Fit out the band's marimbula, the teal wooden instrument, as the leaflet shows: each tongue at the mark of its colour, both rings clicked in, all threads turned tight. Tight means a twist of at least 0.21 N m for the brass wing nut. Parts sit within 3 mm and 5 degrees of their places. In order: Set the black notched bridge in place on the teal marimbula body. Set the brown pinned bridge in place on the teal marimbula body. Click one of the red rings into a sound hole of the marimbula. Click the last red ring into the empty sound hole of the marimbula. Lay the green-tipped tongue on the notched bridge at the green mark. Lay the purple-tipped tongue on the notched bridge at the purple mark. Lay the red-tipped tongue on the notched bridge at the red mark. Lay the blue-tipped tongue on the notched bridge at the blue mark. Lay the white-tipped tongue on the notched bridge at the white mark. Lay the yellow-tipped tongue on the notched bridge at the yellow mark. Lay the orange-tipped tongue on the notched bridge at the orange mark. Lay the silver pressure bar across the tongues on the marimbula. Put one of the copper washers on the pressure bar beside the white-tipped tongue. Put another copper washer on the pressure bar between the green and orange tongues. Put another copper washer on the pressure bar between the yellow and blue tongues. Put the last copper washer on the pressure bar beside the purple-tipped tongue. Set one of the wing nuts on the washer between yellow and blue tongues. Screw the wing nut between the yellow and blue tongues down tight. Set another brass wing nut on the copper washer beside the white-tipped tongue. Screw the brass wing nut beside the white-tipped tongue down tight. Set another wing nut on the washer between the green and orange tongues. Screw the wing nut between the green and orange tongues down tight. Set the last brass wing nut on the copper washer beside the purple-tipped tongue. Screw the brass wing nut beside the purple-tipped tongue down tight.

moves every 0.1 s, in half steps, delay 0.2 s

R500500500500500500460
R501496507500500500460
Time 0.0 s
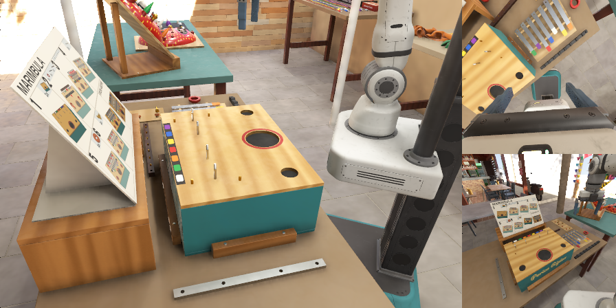C532 R516555521500600500535500594110e606490503

R500492516500502500460
R499510530500508500460
R499540543500516500460
R498572556500524500460
R499592564500532500460
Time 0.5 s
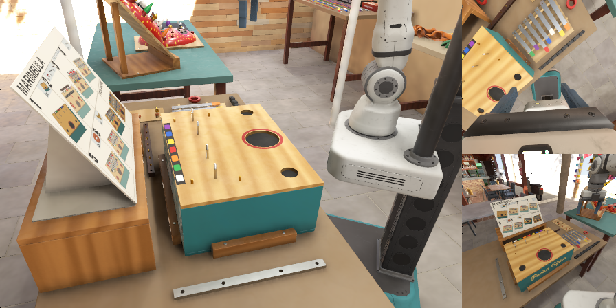C532 R516558526500600500540500592081e605491504

R499604564500538500462
R500610562502540501500
R499612559502540501500
R499614559500538500500
R498614556500538500500
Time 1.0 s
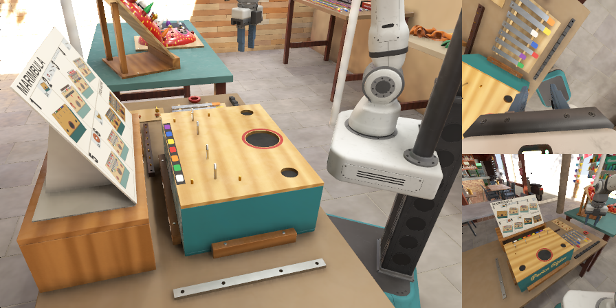C532 R516584542500600500567500574036e596493510

R500616553502538501500
R500616548502540501500
R499616547502540501500
R499614543500538500500
R501610535500536500500
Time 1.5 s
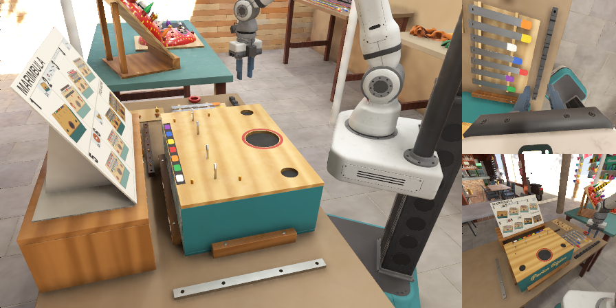C532 R516614555501600500588500547034e580499521

R501598526502528501500
R499584518502520501500
R500566509502512501500
R500550504
R501530503
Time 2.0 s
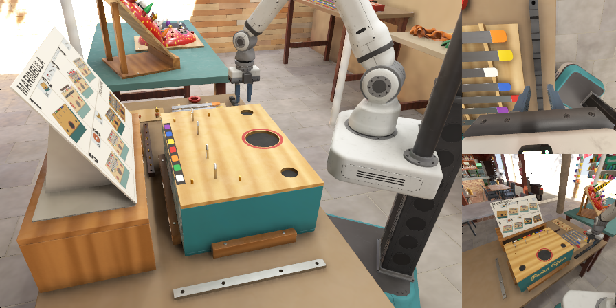C532 R516638562501600500597499526034e567509530

hold
hold
hold
R501502498
R501512498
R499522497
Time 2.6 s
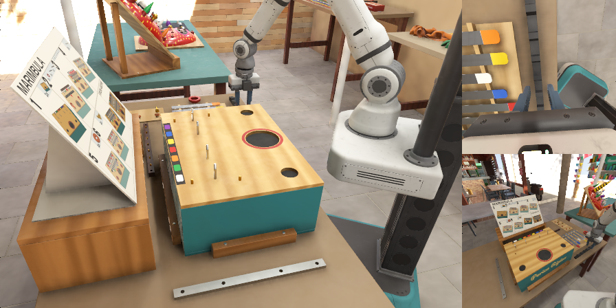C532 R516642562500600500597500526034e565510532

R499530497
R499532497
R499528497
R501520498
R500512500
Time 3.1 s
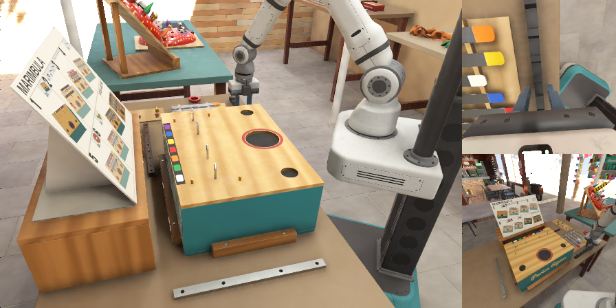C532 R516648561500600500597500526034e561514534

R500506500
hold
hold
hold
R500500500498500499466
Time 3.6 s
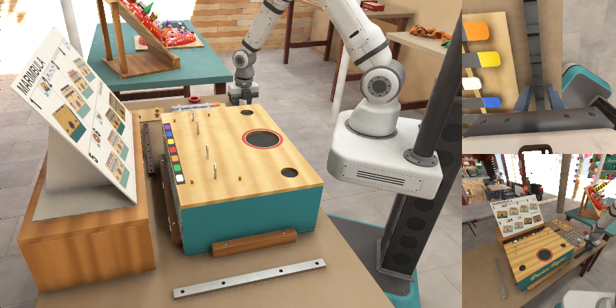C532 R516650561500600500597500526034e560515534

hold
hold
hold
hold
hold
R502498501
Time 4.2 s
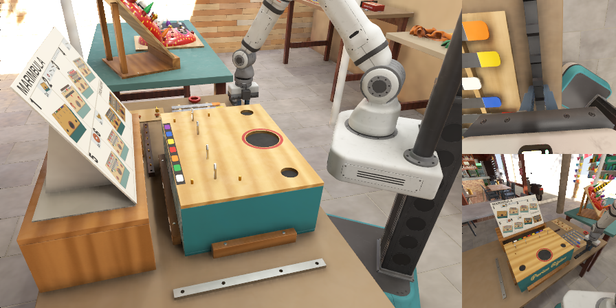C532 R515650561501600499597499526017e560515534

R502496501
R500486500
R500472500
R505448496
R516424488
R531406469
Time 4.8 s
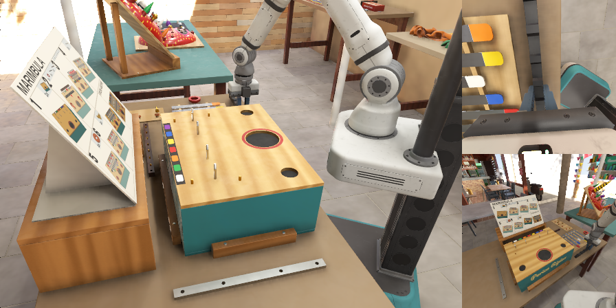C532 R516645561501600500597499526017e563512533

R547398449
R556400428500500500500
R557408415
R547418400
R533426388
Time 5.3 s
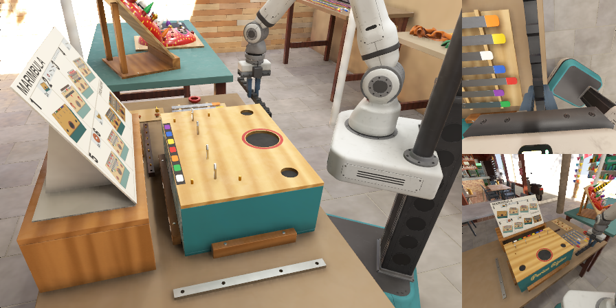C532 R527621547500600500597500526017e585497517

R516436378
R498446373
R479456369
R464464368
R454472369
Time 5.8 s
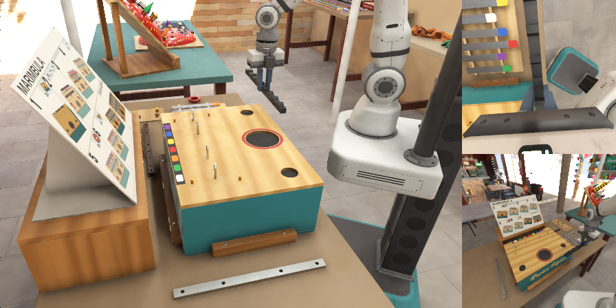C532 R529605517500600501597499526017e602491503

R447478369
R442484371
R439488372
R439492372
R437496371
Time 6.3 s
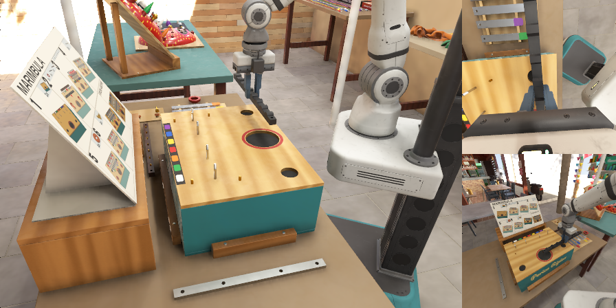C532 R515600485501600501597499526017e593493497

R442502371
R444508375
R454516387
R463526406
R475534433
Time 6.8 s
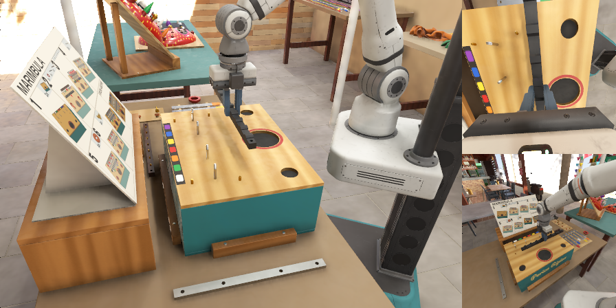C532 R501600454501600501597499526017e577500484

R487538463
R494532485
R499518497
R501504498
hold
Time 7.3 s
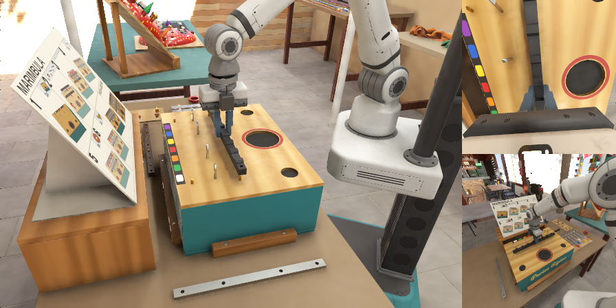C532 R497608445500600500597500526017e571504479

hold
R499502502
R496506503
R496510503
R497512501
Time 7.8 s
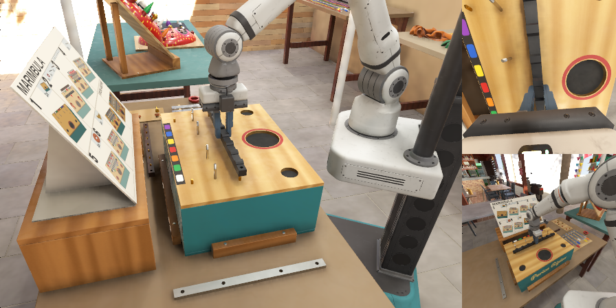C532 R497608445500600500597500526017e570504479

R500512500
R500510500
R500510500
R500510500
R500512500
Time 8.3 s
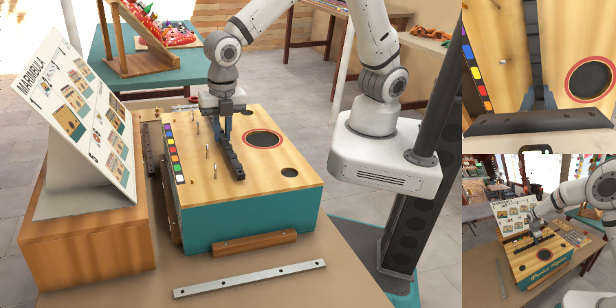C532 R496611445500600500597500526017e569505478

hold
hold
hold
R500500500500500500517
hold
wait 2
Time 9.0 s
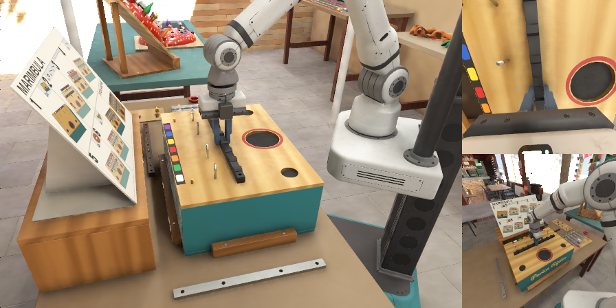C532 R496613445500600500597500526017e568506478

hold
hold
R500492500
R500476500
R499452506
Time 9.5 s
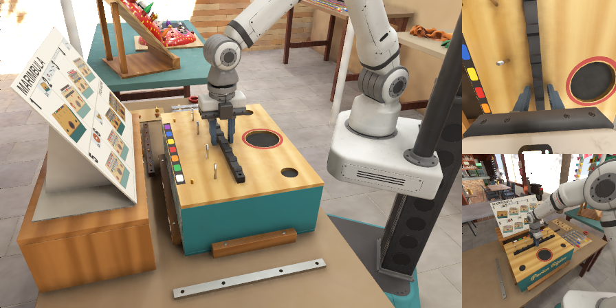C532 R496613445500600500597500526034e568506478

R496430523
R486424549
R471430580
R452448602
R432468609
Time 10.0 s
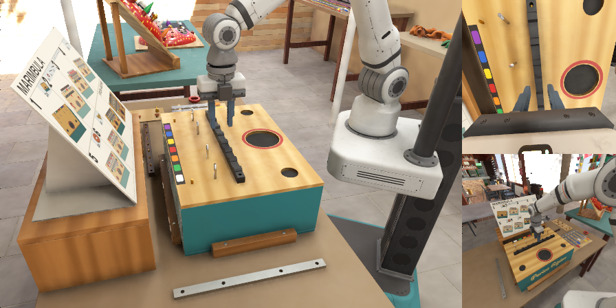C532 R495599452500600500597500526034e573502484

R418490605
R407508599
R404518593
R401528587
R400538584
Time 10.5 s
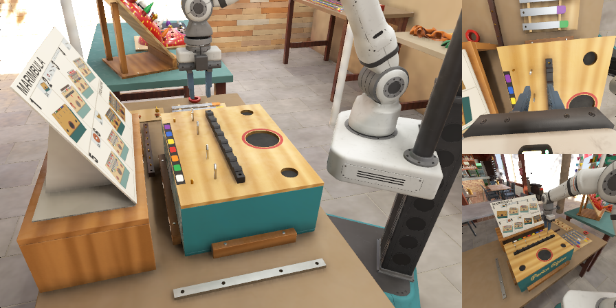C532 R476594479501600500597499526034e561508493

R399548581
R401556578
R406562573
R410570571
R413580568
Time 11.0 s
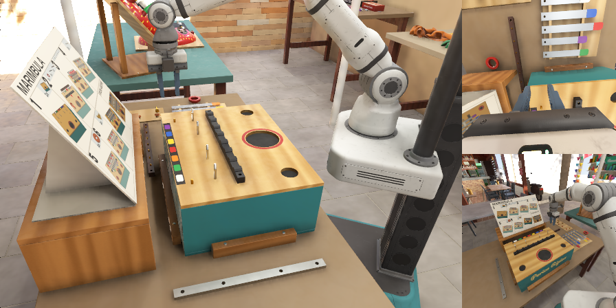C532 R452605500501600500597499526034e539528501

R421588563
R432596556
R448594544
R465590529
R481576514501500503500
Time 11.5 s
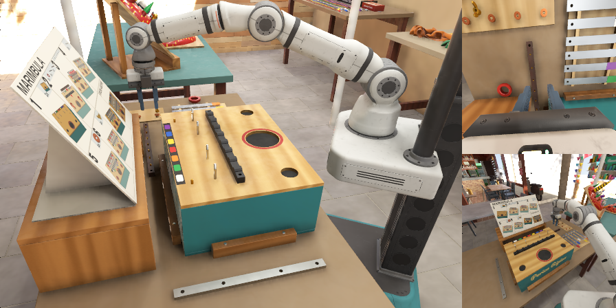C532 R432626517501600500597499525034e522560509

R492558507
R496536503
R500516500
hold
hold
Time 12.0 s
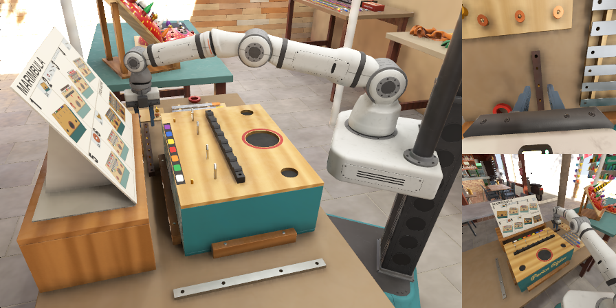C532 R428641521500600500597500526034e520570510

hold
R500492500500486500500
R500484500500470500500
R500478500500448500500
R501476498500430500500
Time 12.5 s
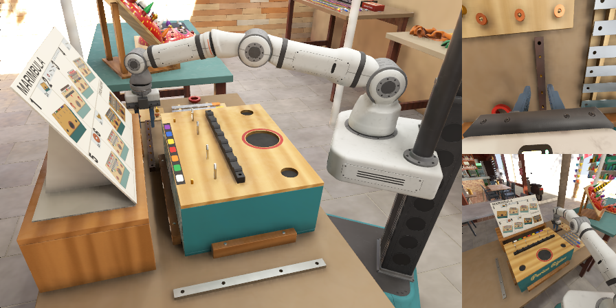C532 R429641520500600500595500532034e520569510

R501474498500412500500
R502474497500402500500
R502476497500396500500
R501476494502396501500
R502478492502396501500
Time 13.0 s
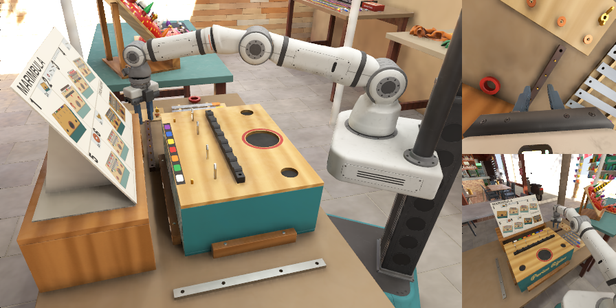C532 R429634520500600500552500586034e521566510

R504478489500394500500
R507482488500394500500
R507486483500394500500
R508494482500394500500
R507500479500394500500
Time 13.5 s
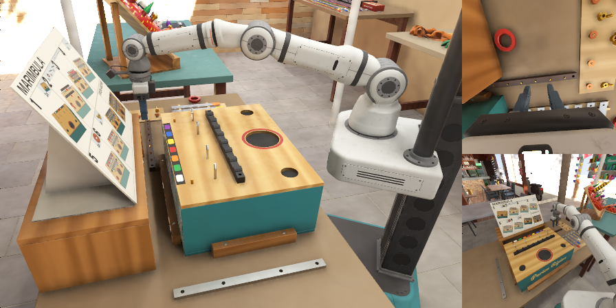C532 R430629518500600500462500593034e522561508

R509508480500396500500
R507510479502396501500
R507514483502398501500
R507518483500404500500
R510528478500424500500
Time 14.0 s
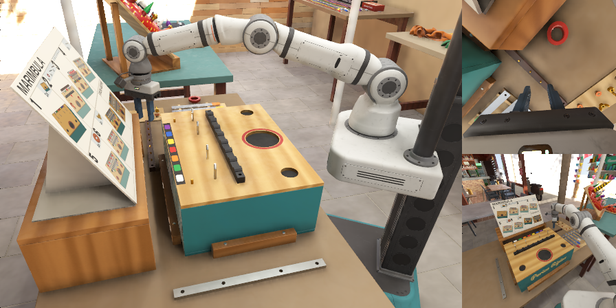C532 R431631512500600500403500525034e523557506

R511540472500448500500
R510542474500474500500
R508538482
R505522491
R502508497
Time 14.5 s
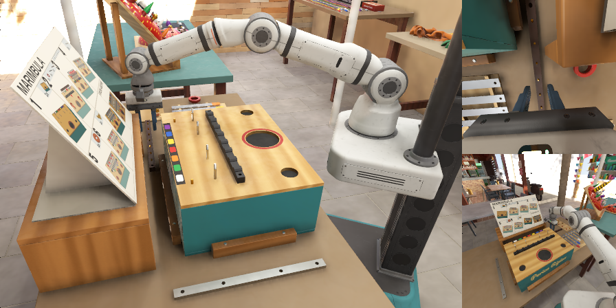C532 R433639507500600500403500476034e523557503

hold
hold
R500512500
R500524500
R500534500
R500532500
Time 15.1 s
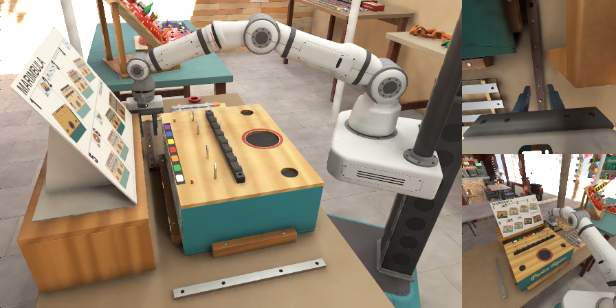C532 R434643506500600500403500476034e522558503

R502526501
R502518501
R500512500
R500508500
hold
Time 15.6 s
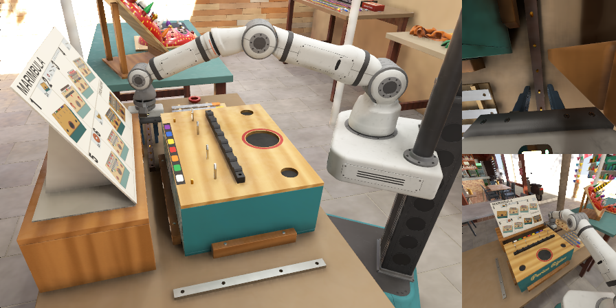C532 R434649506500600500403500476034e522561503

hold
hold
hold
R500498500500500500466
hold
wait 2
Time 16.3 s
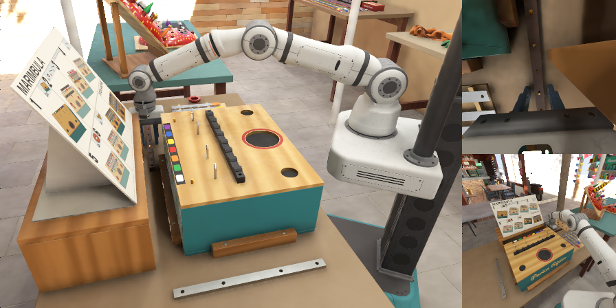C532 R434650506500600500403500476030e521562503

hold
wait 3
R500494500
R501482498
R501464498
R505440498
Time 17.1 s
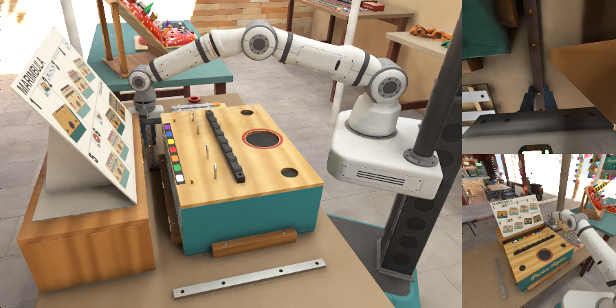C532 R434650506500600500403500476017e522561503

R510418499
R517396494
R525382489
R528376479
R528376470
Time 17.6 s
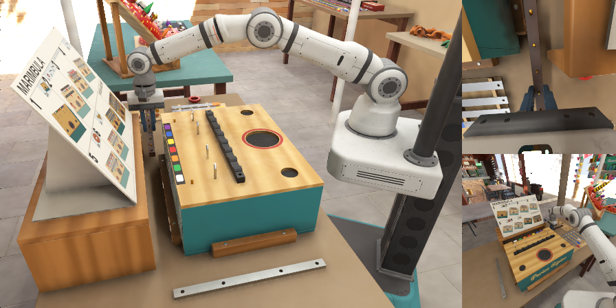C532 R436631505500600500403500476017e527547502

R527382456501498498500
R525388443
R522400425
R517416409
R517442392
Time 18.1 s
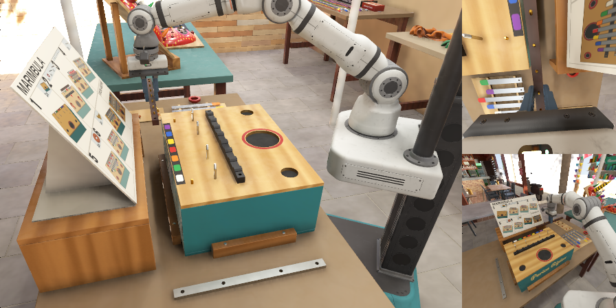C532 R443601494500600501403500476017e535533496

R518466382
R526492377
R536512378
R550528386
R561536396499498502500
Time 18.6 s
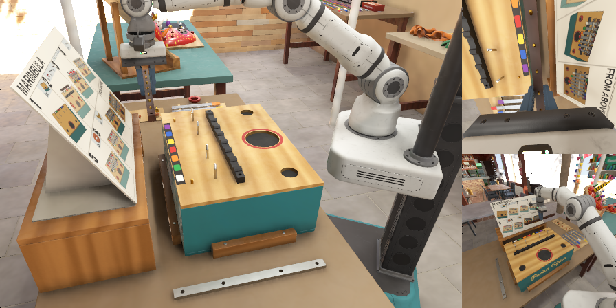C532 R447591466501600501403501476017e539531482

R572540412
R579540429
R575538453
R563536469
R538534485
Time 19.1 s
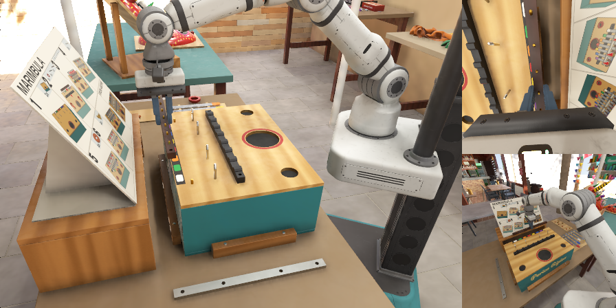C532 R464601442500600501403500475017e550521473

R520532493
R505520498
R502508501
hold
hold
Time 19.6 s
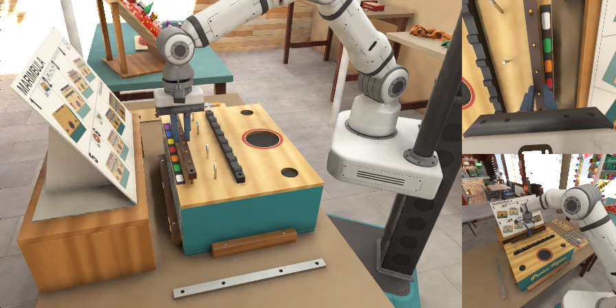C532 R471608439500600501403500475017e552520472

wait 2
R500504500
R500508500499500497500
R500512500
R498512499
R500512500
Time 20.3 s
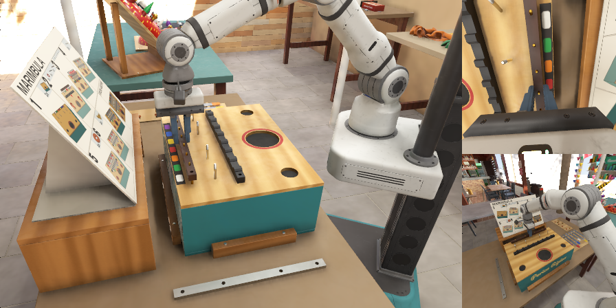C532 R471609439501600500403501475017e551520472

R500510500
R502510501
R500510500
R500508500
R500502500
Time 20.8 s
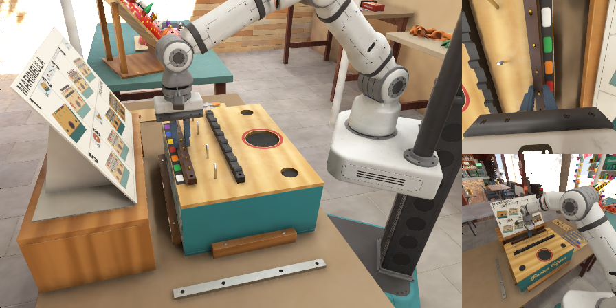C532 R471612439501600500403501475017e550521472

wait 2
R500502500500500500540
R500502500500500500540
R500502500500500500540
R500502500500500500540
R500500500500500500536
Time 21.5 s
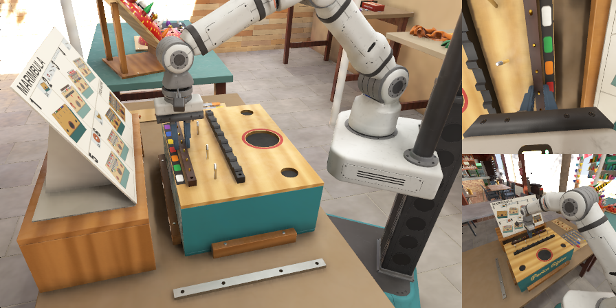C532 R471613439501600500403501475025e550521472

hold
hold
hold
hold
hold
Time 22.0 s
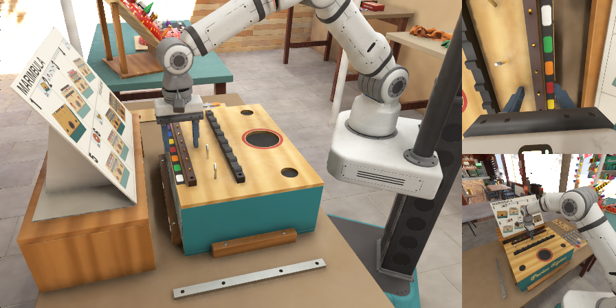C532 R471613439501600500403501475065e550522472

R502490501
R502474501
R500450500
R499424502
R500402509
R498384520500504500500
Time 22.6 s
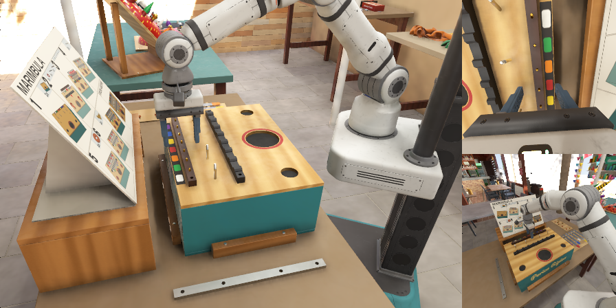C532 R471606439501600500403501475065e553519473

R498378533500506500500
R497380551500506500500
R496394573500508500500
R494412597500508500500
R491438614500508500500
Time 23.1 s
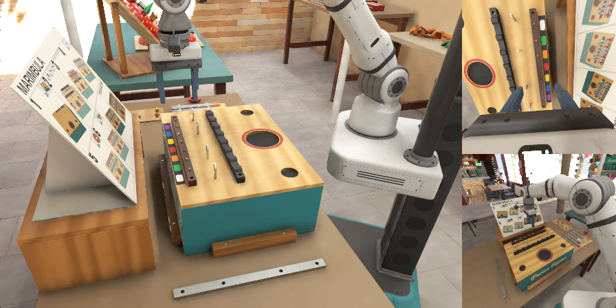C532 R471577448500600500402500479065e558512480

R491464626500508500500
R493486631501508498500
R492506633503508499500
R492520633502508501500
R493532631502508501500
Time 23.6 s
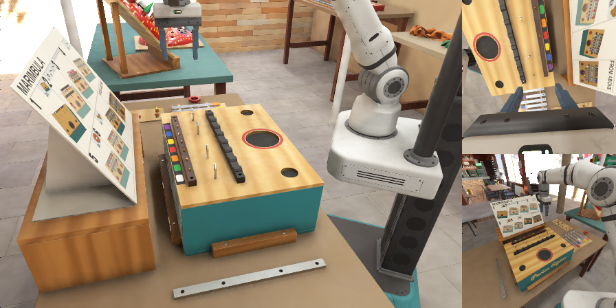C532 R469566478501600500401501486065e561508493

R492538629500508500500
R491546626500508500500
R492552624502508501500
R493556622502508501500
R492558620502508501500
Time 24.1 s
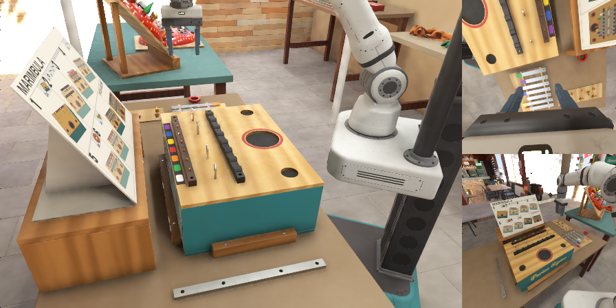C532 R468575511500600499400500493065e559509506

R493562618500508500500
R494568616501508498500
R494570616502508501500
R494572613502508501500
R495572612502508501500
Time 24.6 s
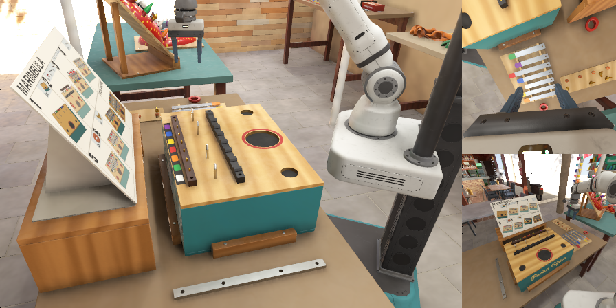C532 R467591541501600500400501500065e553515519

R493576611500508500500
R494580609500508500500
R495582607502508501500
R494584604502508501500
R494584600502508501500
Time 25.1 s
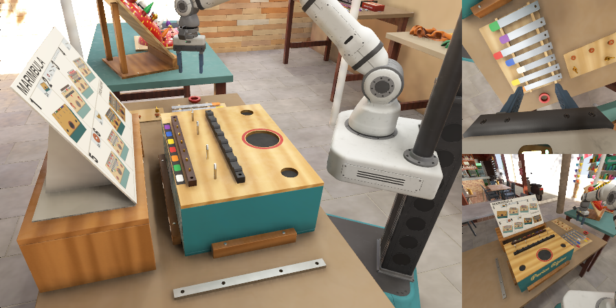C532 R466611570501600499400501507065e546529534

R495586594502508501500
R496582580
R496574564
R498562545500502500500
R500548525
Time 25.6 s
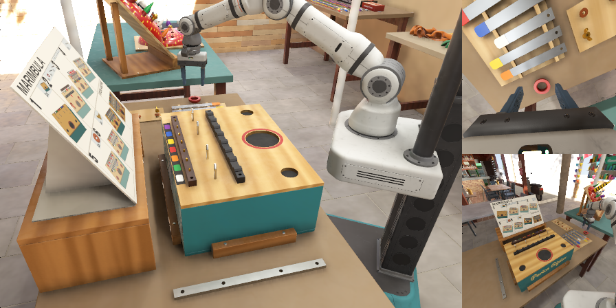C532 R465632593501600500401501513065e540548548

R500534509
R499516502
hold
hold
hold
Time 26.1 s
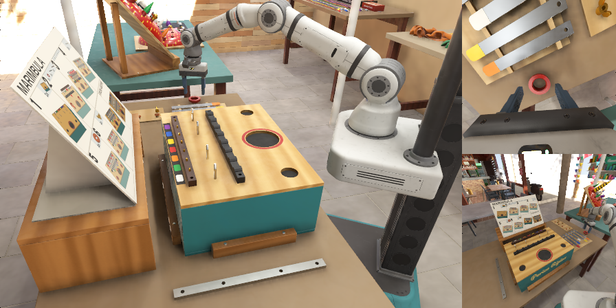C532 R465642598501600500401501513065e538554550

R500508500
R500518500
R500526500
R500526500
R502522501
R500518500
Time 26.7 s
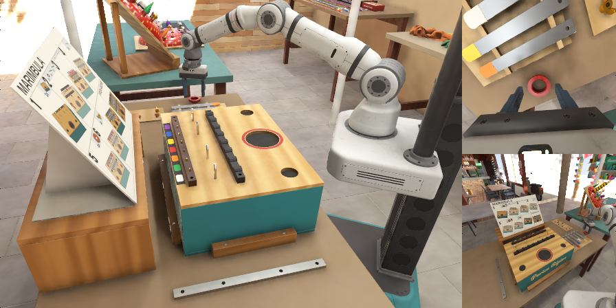C532 R465646598501600500401501513065e538556551

R500510500
hold
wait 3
R500500500500500500460
R500500500500500500460
R500500500500500500460
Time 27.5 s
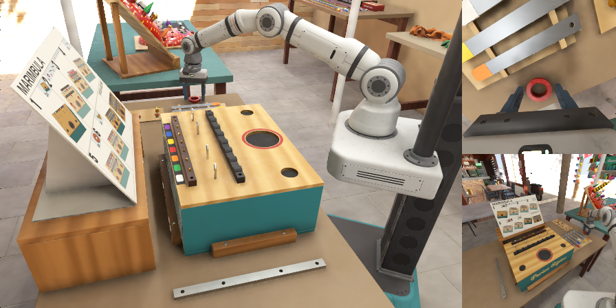C532 R465649598501600500401501513065e537557551

R503498499500500500460
R503498499500500500490
R500498500500500500490
R500498500500500500490
R500498500
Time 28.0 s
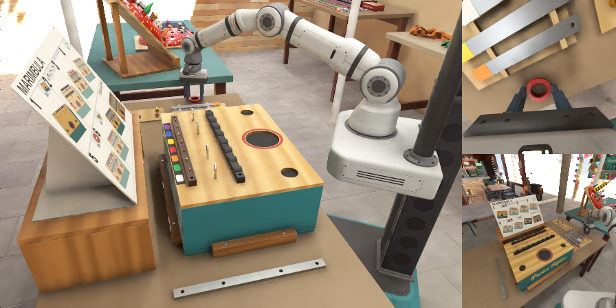C532 R465649598501600500401501513050e537557551

R500488500
R500472500
R506452490
R514432471
R526422446
